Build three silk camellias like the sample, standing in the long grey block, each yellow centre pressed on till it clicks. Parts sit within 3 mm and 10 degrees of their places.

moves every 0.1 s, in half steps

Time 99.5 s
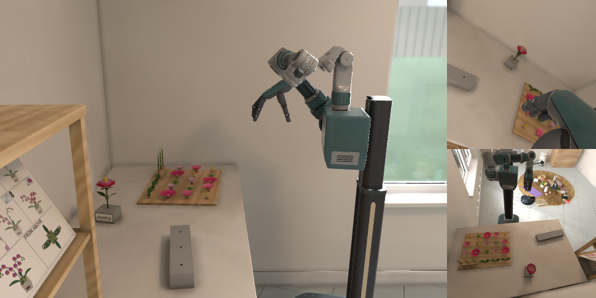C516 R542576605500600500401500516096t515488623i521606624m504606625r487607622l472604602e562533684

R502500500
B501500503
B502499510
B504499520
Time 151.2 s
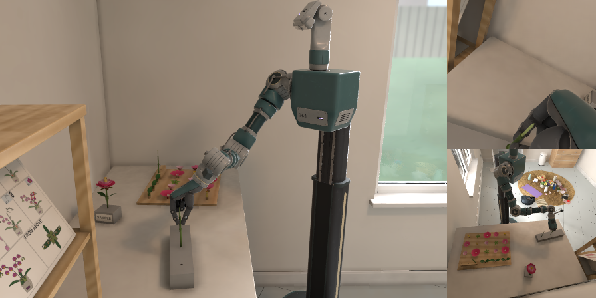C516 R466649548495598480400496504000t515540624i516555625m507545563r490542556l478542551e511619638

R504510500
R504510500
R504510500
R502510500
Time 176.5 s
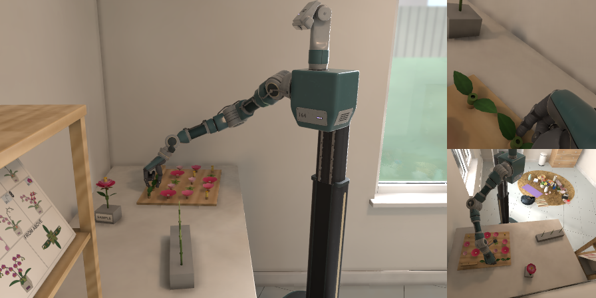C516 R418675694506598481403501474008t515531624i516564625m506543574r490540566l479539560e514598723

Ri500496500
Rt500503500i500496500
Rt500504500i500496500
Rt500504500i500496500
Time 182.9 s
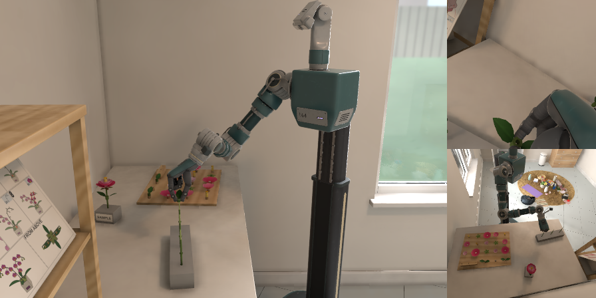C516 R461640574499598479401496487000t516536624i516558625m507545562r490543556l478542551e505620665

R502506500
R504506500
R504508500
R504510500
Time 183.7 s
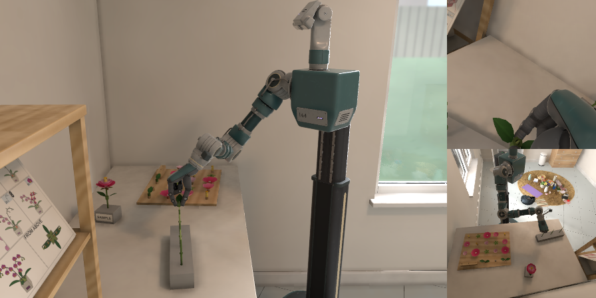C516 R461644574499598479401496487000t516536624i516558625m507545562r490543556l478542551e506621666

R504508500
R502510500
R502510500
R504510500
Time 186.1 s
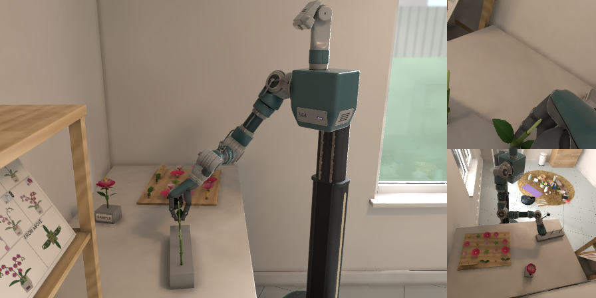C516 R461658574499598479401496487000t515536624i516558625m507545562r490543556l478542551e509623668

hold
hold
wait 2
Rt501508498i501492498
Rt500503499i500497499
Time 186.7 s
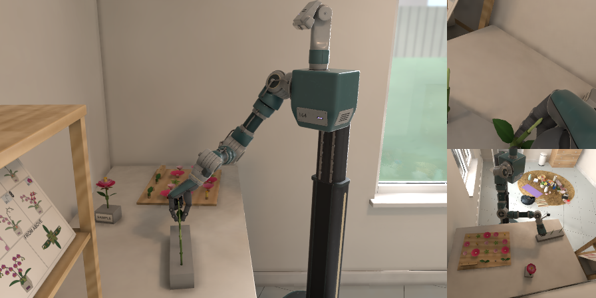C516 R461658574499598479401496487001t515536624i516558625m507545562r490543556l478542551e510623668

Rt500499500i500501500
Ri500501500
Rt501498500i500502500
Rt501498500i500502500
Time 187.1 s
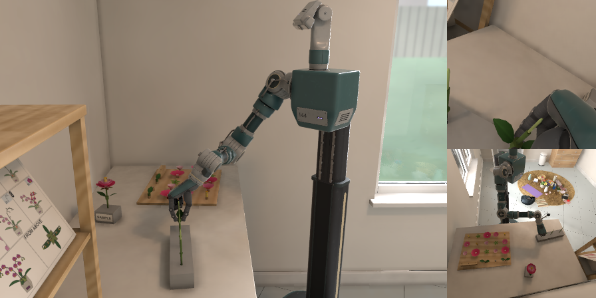C516 R461658574499598479401496487003t515534624i516560625m507545562r490543556l478542551e509623668

Rt500494500i499506500m500500502r500499501l500499501
Rt500494500m500497504r500498504l501497503
Rt500495500m500500505r500499503l500498505
Ri500502500m500498506r500499507
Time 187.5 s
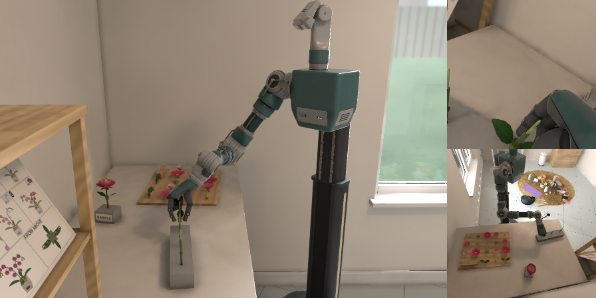C516 R461658574499598479401496487011t515528624i515566626m507543566r490541559l479539554e509623668

Rm500500507l500500502
Rl501500502
R502496500m499501504r500500502
R502480500r500500502l500500502
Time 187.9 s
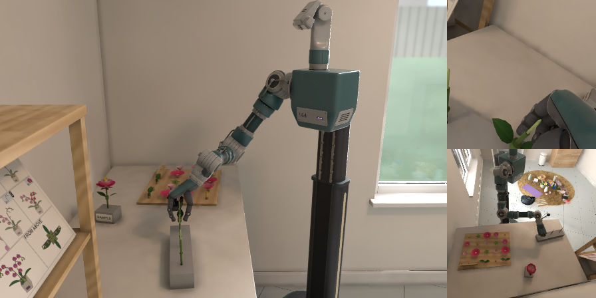C516 R461658574499598479401496487012t515527624i515567626m507543573r490541565l479539557e509623668

R502456500l500500502
R504428500
R501412506l500500502e470478493
R493418530
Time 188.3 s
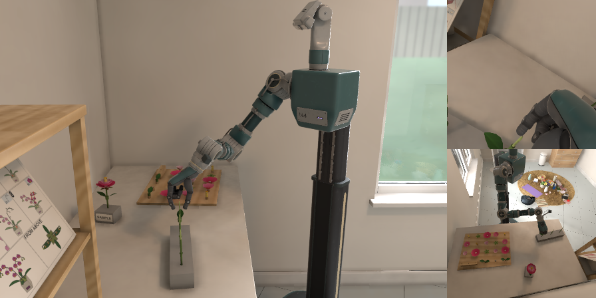C516 R461644574499598479401496487013t515527624i515567626m506543574r490541566l479539559e506621667

R485440559
R478474582
R475502596500500498500
R475516602
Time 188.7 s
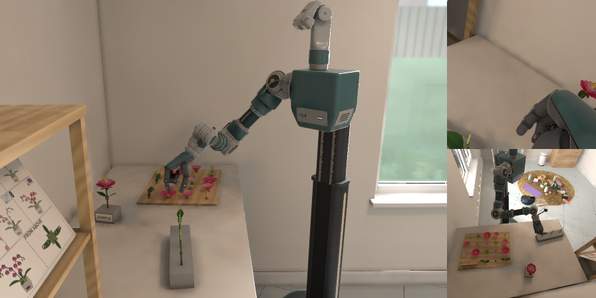C516 R456638591499598479401496487013t515527624i515567626m506543574r490541566l478539560e503617682

R473520600e509470601
R473520598e509462599
R473520600
R473520600502502498500
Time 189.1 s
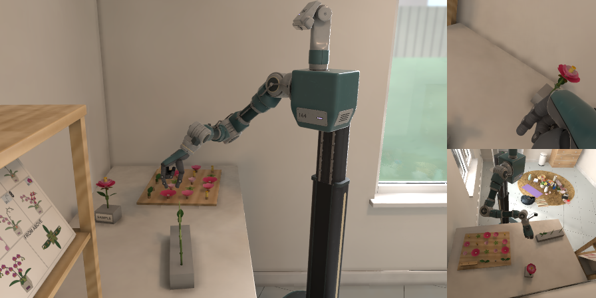C516 R449642613500598479401497487013t515527624i515567626m506543574r490541566l478539560e506609703

R473520600
R473520600
R473520600
R473520600
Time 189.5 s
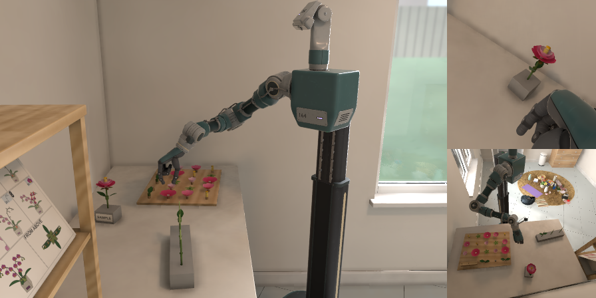C516 R443647636500598479401498488013t515527624i515567626m506543574r490541566l478539560e511599720

R473520598500500498500
R471520598
R471520600
R471522600502502500500e521466532
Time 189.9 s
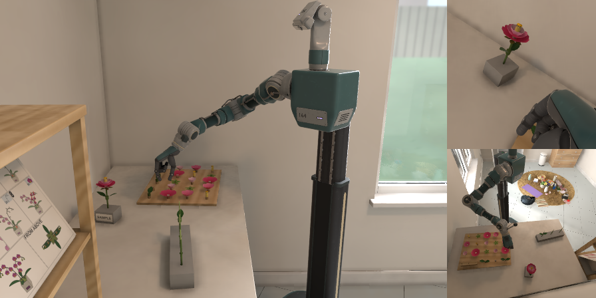C516 R436652658501598479401499488013t515527624i515567626m506543574r490541566l478539560e517590730

R471522600
R471520600
R473520600500502498500
R473520600
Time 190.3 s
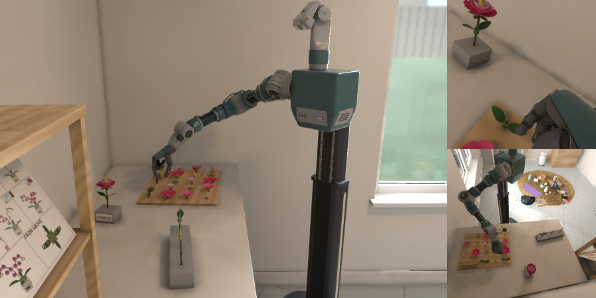C516 R430657680502598480401500489013t515527624i515567626m506543574r490541566l478539560e520584735

R471520600
R471520600
R471520600
R471522596
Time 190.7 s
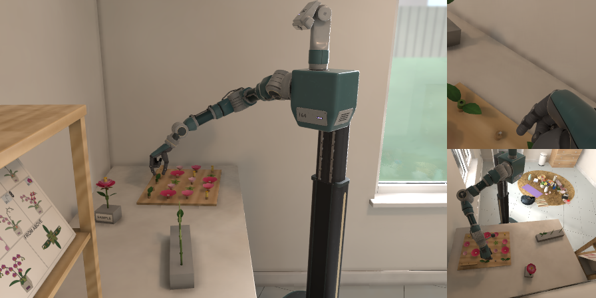C516 R423661703502598480401500489013t515527624i515567626m506543574r490541566l478539560e519582736

R474524586
R485530555
R496532526
R501520506
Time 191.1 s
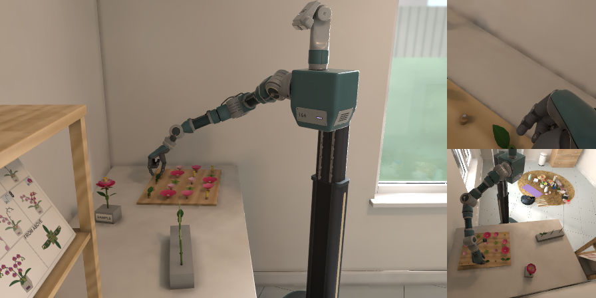C516 R419668716503598479401500489013t515527624i515567626m506543574r490541566l478539560e518589731

hold
hold
R504498498
R502500498
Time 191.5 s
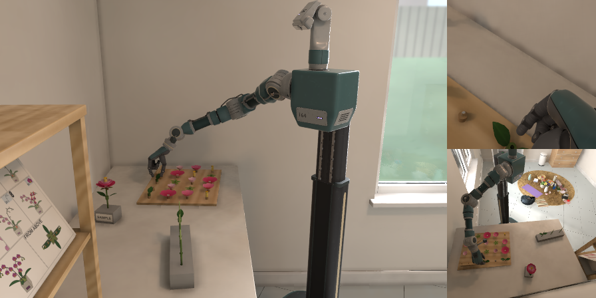C516 R419669716502598480401500489013t515527624i515567626m506543574r490541566l478539560e518590731

R502512498
R502524500502500502500
R502526500
R502520500
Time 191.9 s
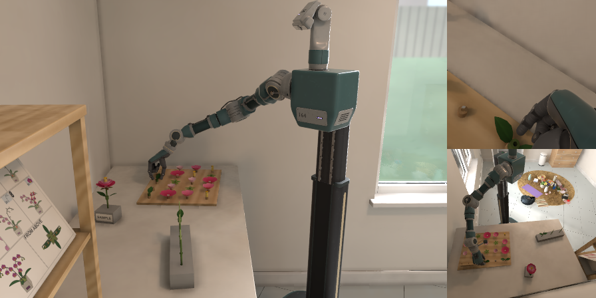C516 R419674716502598481401500489013t515527624i515567626m506543574r490541566l478539560e517593729

hold
R504502498
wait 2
Rt500502500i500497500
Rt500504500i500495500
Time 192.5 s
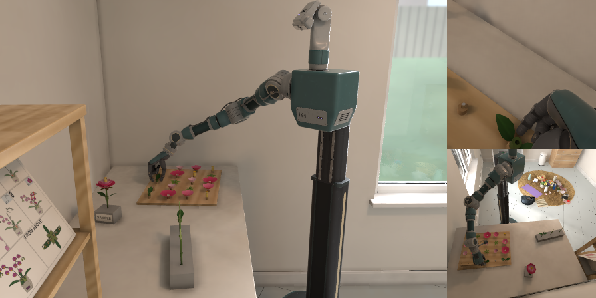C516 R418675716502598481401500489012t515527624i515567626m506543574r490541566l478539560e517595728

Rt500504500i500494500
Rt500504500i500494500
Rt500504500i501494500
Rt500504500i501494500
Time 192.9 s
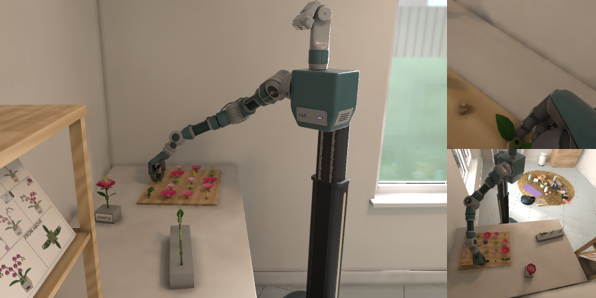C516 R418675716502598481401500489004t515532624i516559626m506543574r490541566l478539560e517595728

Rt500504500i501494500
Rt500502500i500496499
Rt501506498i501493497m500500499r500500498l501500498
Rt501511496i502489495m501500497r500500497
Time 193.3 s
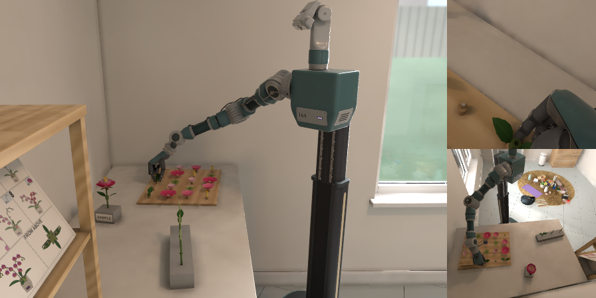C516 R418675716502598481401500489002t515533625i516557626m506543574r490541566l479539560e517595728

Rl501500497
Rt501512496i502489496m500500497r500500497l501500497
Rm500500497r500500497
Rt502511497m500500497l500500498
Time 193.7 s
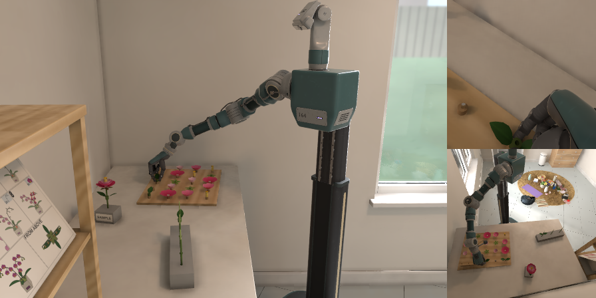C516 R418675716502598481401500489000t514535624i517556625m506544570r491541562l479539556e517595728

Rm500500497r499500497l500500498
R504494498
R504486498t503511497m500500497r500500497l500501498
R504476498
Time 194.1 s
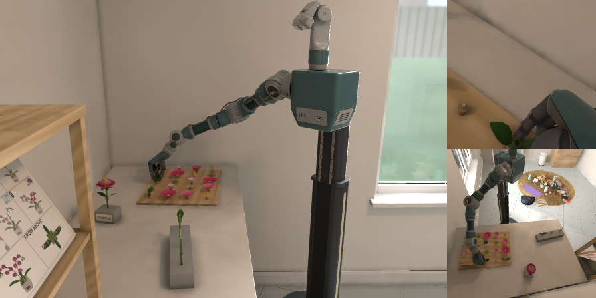C516 R418674716502598481401500489000t514535624i517556625m506544567r490540559l479539554e517594728

R505462494e497470516
R507452485m500501498r500501498l500501498
R516456451
R527466418500500498500
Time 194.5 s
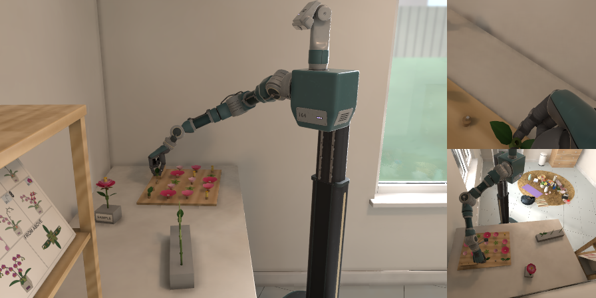C516 R420666712501598481401499489001t515535624i517556625m506544564r490541557l478541551e518585734

R531474400m500501499r499501499l500501499
R531476396
R533476397
R533476397
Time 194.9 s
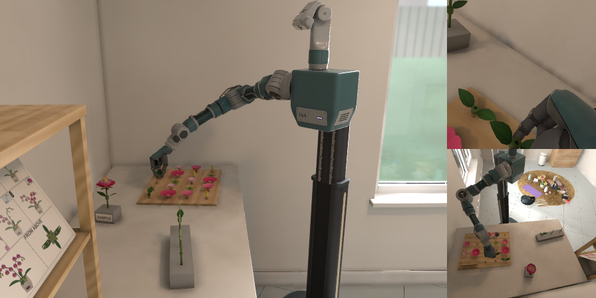C516 R425661690502598481401500489001t515535624i517556625m506545563r490542556l478542551e516578735

R533476397
R531476398
R531478400
R531478400498498498500
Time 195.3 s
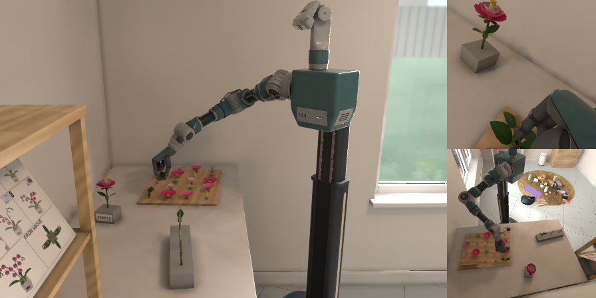C516 R432656668502598481401500490001t515535624i517556625m506546563r490542556l478542551e515584732

R531476400t504511496i501489496r500501500
R529476400500498500500
R529476400
R531476400
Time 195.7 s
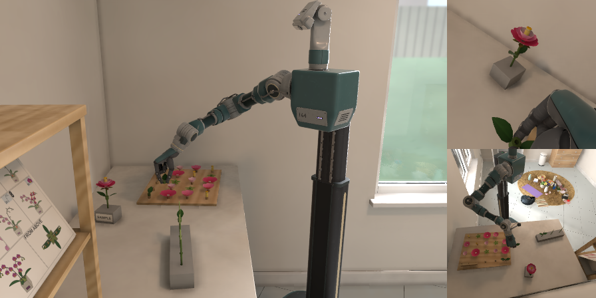C516 R438651646502598480401500488001t517535624i516556625m506546563r490543556l478542551e509590725

R531476400
R529476400
R529476400t501511497
R531478400
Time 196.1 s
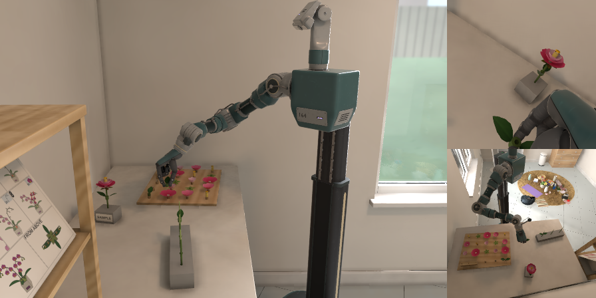C516 R444646623503598480401500488001t517535624i516556625m506545563r490543556l478542551e505601711

R531476398
R529476398
R529476400500498502500
R529478400
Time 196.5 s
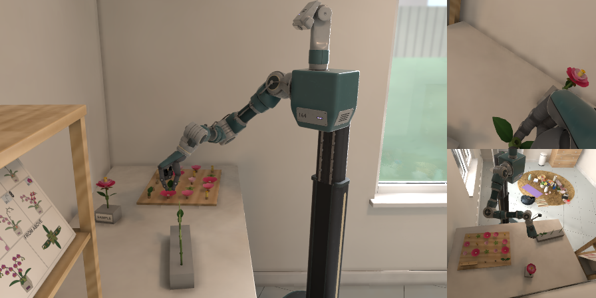C516 R450641601503598480401500488001t517534624i516556625m506545563r490543556l478542551e501611691

R529478400
R529476400
R529476400e491504403
R531476400e493498403
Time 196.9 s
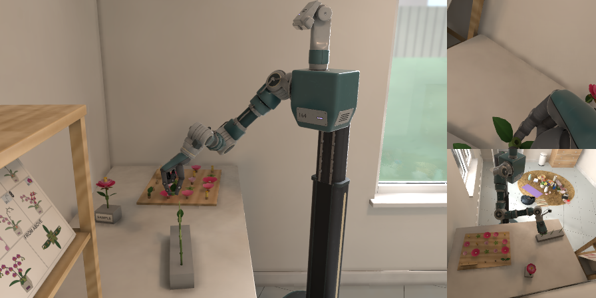C516 R456636579502598481401500487001t517534624i516556625m506545563r490543556l478542551e499615669

R531476400e499494401
R529478400
R529478404
R526482412t500511497
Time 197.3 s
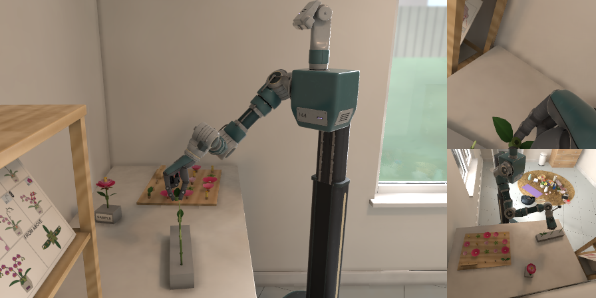C516 R462632557503598481401500487001t517534624i516556625m506545563r490543556l478542551e500613648

R520498438
R513516465
R507514489
R502504498
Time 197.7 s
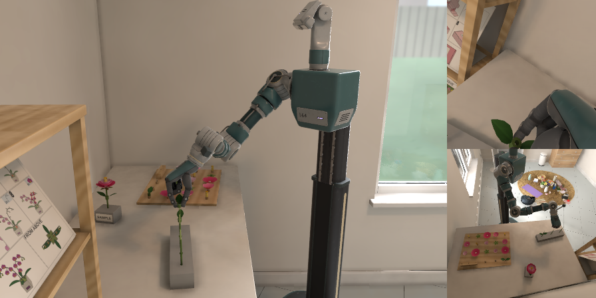C516 R465633548503598481401500487001t515534624i516556625m506545563r490543556l478542551e502612639

R502500500
hold
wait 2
R504498500
R506500501
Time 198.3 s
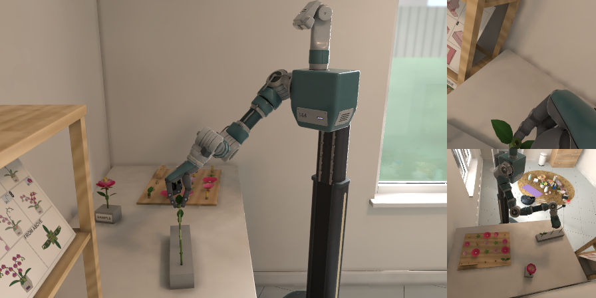C516 R464633548502598480401500487001t515534624i516556625m506545563r490543556l478542551e502612640

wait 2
R502498500
hold
R502500500
R502504500
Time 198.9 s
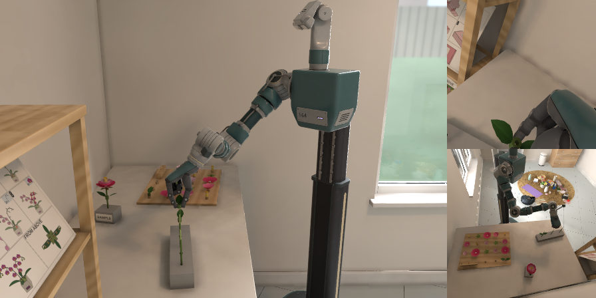C516 R465634548502598480401500487001t515534624i516556625m506545563r490543556l478542551e502612640

R504508500
R504510500
R502508500502500500500
R502508500
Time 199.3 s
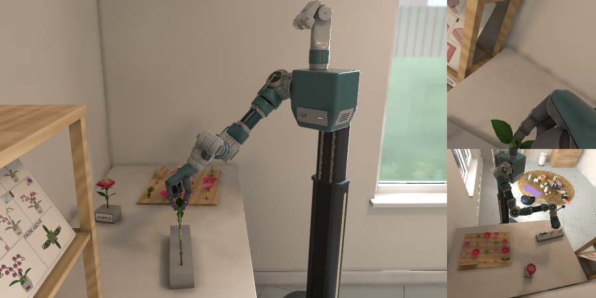C516 R464636548502598481401500487001t515534624i516556625m506545563r490543556l478542551e503613640

R504508500502500502500
R504510502
R502508502
R502508500t502512496
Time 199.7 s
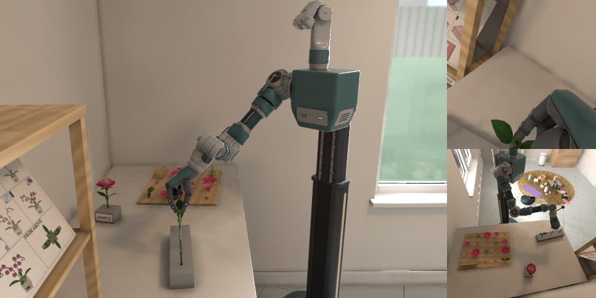C516 R464638548502598482401499487001t515534624i516556625m506545563r490543556l478542551e503613640

R502508500
R502506500
R502506500
R504506500
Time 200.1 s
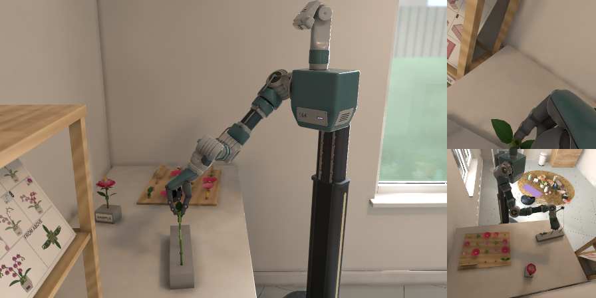C516 R464640548502598482401499487001t515535624i516557625m506545563r490543556l478542551e504614640

R504506500
R504504500
R502506500
R502508500
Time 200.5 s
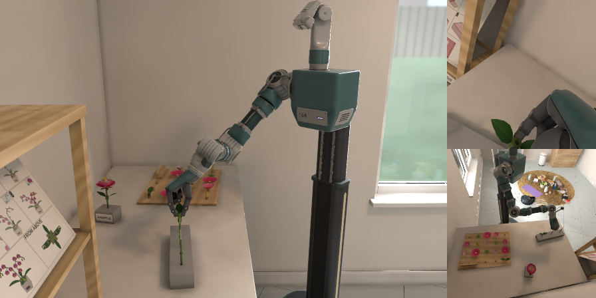C516 R464641548502598482401499487001t515535624i516557625m506545563r490543556l478542551e504614641

R504510500
R504510498e496498502
R504510498
R502508500
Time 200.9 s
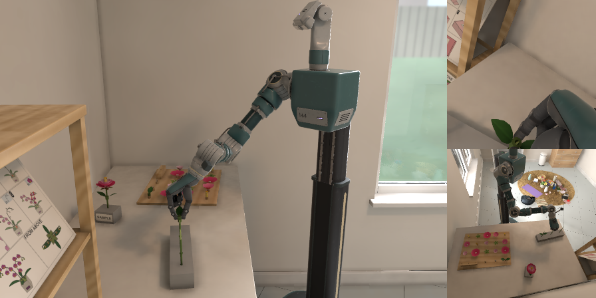C516 R465644548502598482401499487001t515535624i516557625m506545563r490543556l478542551e504614641

R502510502
R502510500
R502510500
R504508500
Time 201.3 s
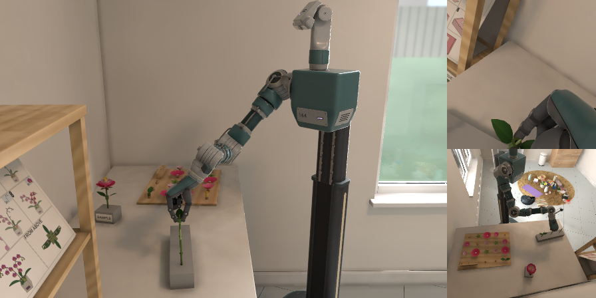C516 R464646548502598482401499487001t515535624i516557625m506545563r490543556l478542551e504615641

R504508500
R504508500
R504508500
R504506500
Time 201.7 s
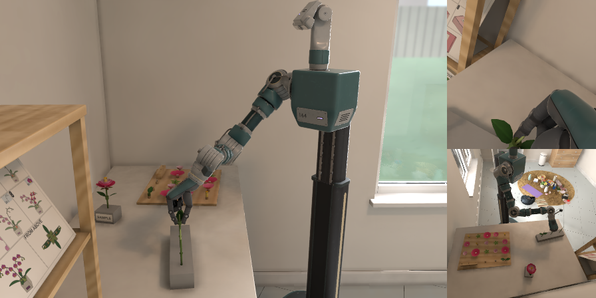C516 R465648548502598482401499487001t515535624i516557625m506545563r490543556l478542551e505616642

R502506500
R502508500
R502510500
R504510500
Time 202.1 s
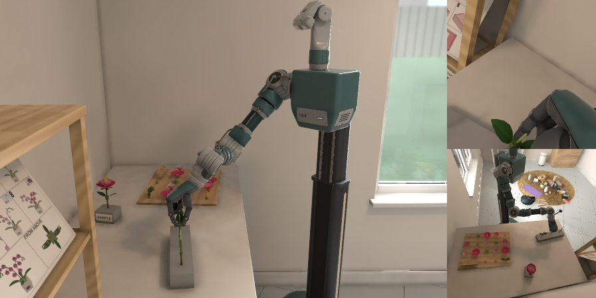C516 R464650548502598482401499487001t515535624i516557625m506545563r490543556l478542551e505616642

R504510500
R502510500
R502510500
R504508500
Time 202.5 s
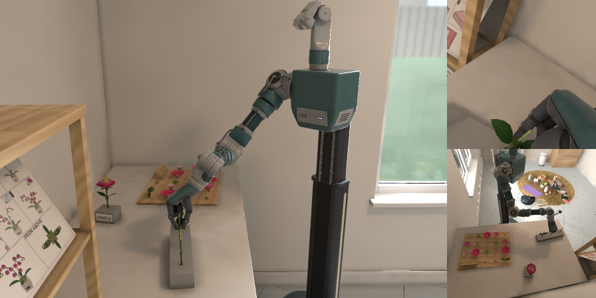C516 R465653548502598482401499487001t515535624i516557625m506545563r490543556l478542551e506617642

R504510500
R502510500
R502510500
R504510500
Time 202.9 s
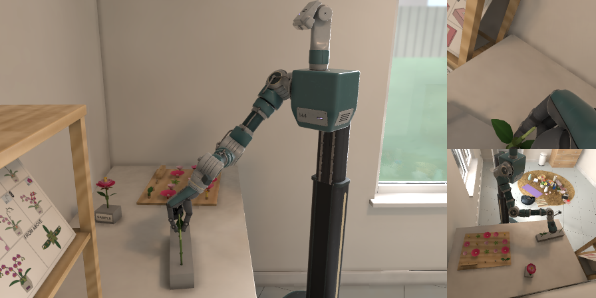C516 R465655548502598482401499487001t515535624i516557625m506545563r490543556l478542551e507617642

R504510500
R502510500
R502510500
R502510500
